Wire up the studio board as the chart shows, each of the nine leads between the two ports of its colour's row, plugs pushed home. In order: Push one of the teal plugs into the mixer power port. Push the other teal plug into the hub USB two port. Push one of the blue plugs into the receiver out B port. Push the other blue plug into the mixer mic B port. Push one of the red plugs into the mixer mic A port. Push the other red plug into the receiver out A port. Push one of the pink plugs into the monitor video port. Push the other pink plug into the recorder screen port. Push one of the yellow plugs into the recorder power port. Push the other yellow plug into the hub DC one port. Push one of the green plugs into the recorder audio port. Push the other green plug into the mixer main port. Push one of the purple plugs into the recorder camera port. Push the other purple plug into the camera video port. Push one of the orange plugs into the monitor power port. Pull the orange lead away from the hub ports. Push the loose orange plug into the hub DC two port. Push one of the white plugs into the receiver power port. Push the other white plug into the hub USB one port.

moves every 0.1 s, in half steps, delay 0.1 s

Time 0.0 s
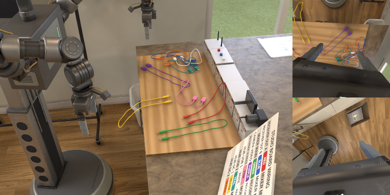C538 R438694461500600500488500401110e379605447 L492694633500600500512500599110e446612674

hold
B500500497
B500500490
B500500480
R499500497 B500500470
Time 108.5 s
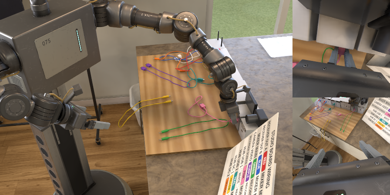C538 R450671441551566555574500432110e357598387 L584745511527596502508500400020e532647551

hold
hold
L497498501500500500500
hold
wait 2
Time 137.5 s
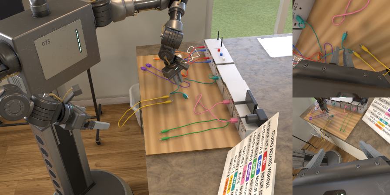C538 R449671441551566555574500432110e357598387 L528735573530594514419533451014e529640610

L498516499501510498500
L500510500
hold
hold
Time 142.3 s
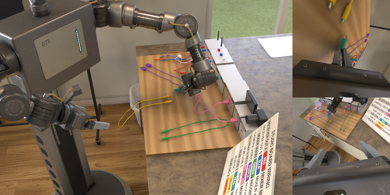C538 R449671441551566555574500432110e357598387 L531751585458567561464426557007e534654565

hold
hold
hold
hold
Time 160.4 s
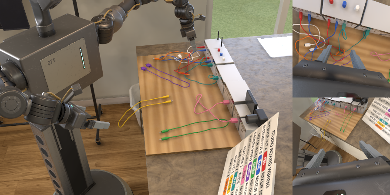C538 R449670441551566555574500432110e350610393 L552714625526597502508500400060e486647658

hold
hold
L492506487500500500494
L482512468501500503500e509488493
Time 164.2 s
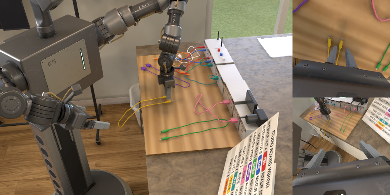C538 R449671441551566555574500432110e350610393 L513744560500600501519501402027e528629598

L501510504499496504500
L502518505498496506500
L502524505498496506500
L501532504
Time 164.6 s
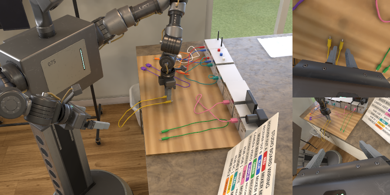C538 R449671442551566555574500432110e350610393 L513747560497600499522500402027e529632601

L500536500
L498534499
L500528500
L500516500
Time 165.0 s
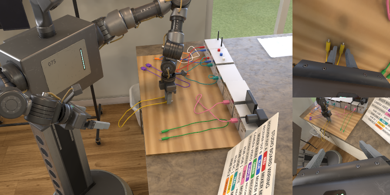C538 R449671441551566555574500432110e350610393 L513754561496600499522500403027e530637599

L500508500
hold
hold
L500502500500500500494
hold
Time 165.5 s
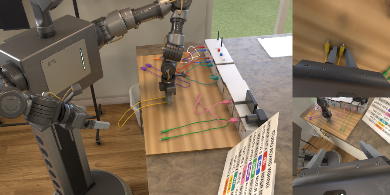C538 R449671441551566555574500432110e350610393 L513755561497600499522500403027e531638598

hold
hold
L500502500500500500494
hold
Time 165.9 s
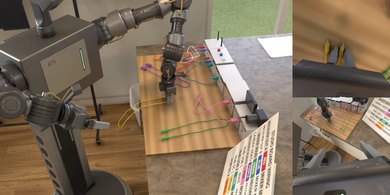C538 R449671441551566555574500432110e350610393 L513755560497600499522500403016e531638598

L500502500500500500494
hold
L500502500500500500497
hold
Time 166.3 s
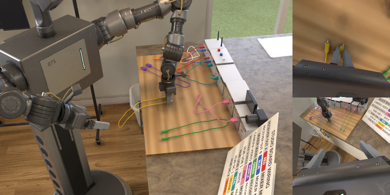C538 R449671441551566555574500432110e350610393 L513755561497600499522500403011e531638598

L500502500499500502497
L500502500499500502497
L500502500500500500497
L500502500500500500497
L500502500500500500497
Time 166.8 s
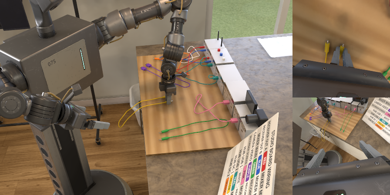C538 R449671442551566555574500432110e350610393 L513755561497600499522500403011e531638598

L500502500500500500497
L500502500500500500497
L500500500500500500497
L500490500500500500497
L502476501500500500497
L506452500500500500497
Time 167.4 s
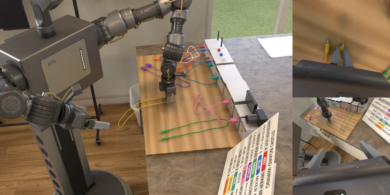C538 R449671441551566555574500432110e350610393 L513754560497600499522500403011e530636599

L518434498500500500497
L545422493501504498497
L572424487501506498497
L602442483501508498497
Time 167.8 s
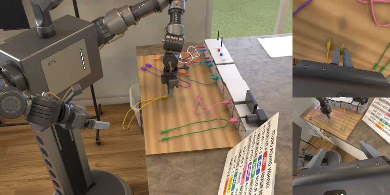C538 R449671442551566555574500432110e350610393 L520740560497600499521500402011e525625604

L621464481503510497497
L632484481501510496504
L634494480501510496500
L628500480499510496500
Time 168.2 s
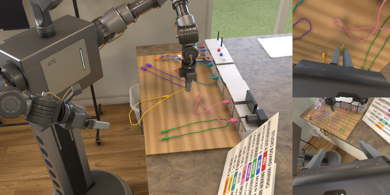C538 R449671441551566555574500432110e350610393 L544733556499600500514500401011e526622597

L617502482500510494500
L598508486
L577514491499504496500
L554528496
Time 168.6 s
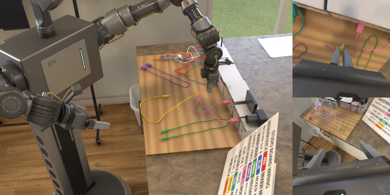C538 R449671441551566555574500432110e350610393 L567734552501600500509500400011e530626586

L536538500501502498500
L525542500
L520538503
L514528503
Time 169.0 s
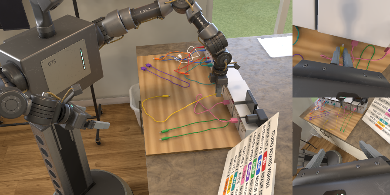C538 R449671442551566555574500432110e350610393 L575741552502600501507500400011e532633581

L510518501
hold
hold
hold
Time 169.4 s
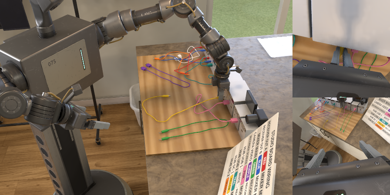C538 R449671441551566555574500432110e350610393 L576745552502600500507500400011e533635580

hold
L500500500500500500490
L503502499
L504502499
L508502501
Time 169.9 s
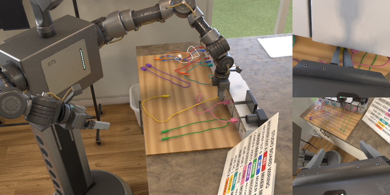C538 R449671441551566555574500432110e350610393 L577745552502600500507500400011e533636580

L510500501
L510500501
L511500500e499496485
L511500500e497492484
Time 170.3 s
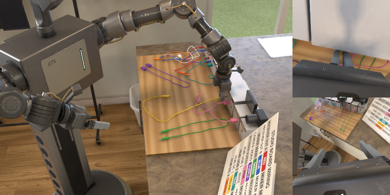C538 R449671441551566555574500432110e350610393 L579745552502600500507500400011e533636578

L512496502e499494485
L515496501e500496483
L518498502e498494482
L520498503e498494482
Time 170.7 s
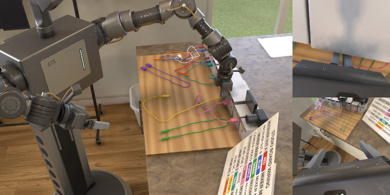C538 R449671441551566555574500432110e350610393 L580745552500600500507500400011e533636574

L523498502e497492478
L525498502e497490473
L525498502e497492473
L524496504e496492482
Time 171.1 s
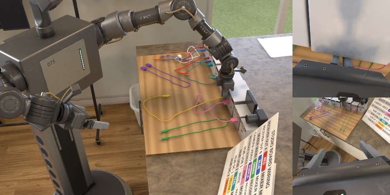C538 R449670441551566555574500432110e350610393 L581745552500600500507500400011e533634569

L528496506e498496489
L504504501500500500500e502502507
hold
hold
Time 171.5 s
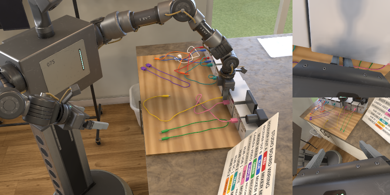C538 R449671441551566555574500432110e350610393 L581745552499600500507501400011e532634569

hold
hold
hold
L498504499
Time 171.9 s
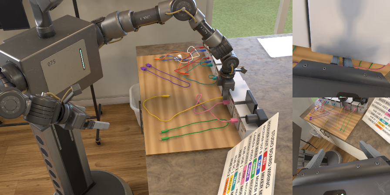C538 R449671441551566555574500432110e350610393 L581745552499600500507500400011e533634569

L492504499
hold
hold
hold
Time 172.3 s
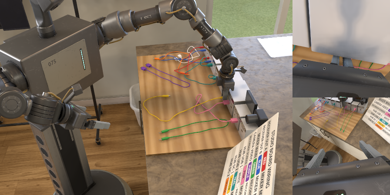C538 R450671442551566555574500432110e350610393 L581745552500600500507500400011e532633570

L498498499500500500500
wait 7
L498498499500500500510
L498498499500500500508
hold
hold
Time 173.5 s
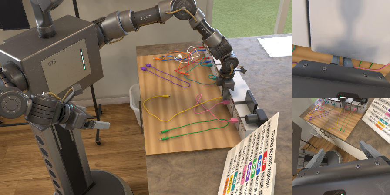C538 R449671442551566555574500432110e350610393 L581745552500600500507500400018e532633570

hold
L497496501
L493486502499500502500
L485468501e495476521
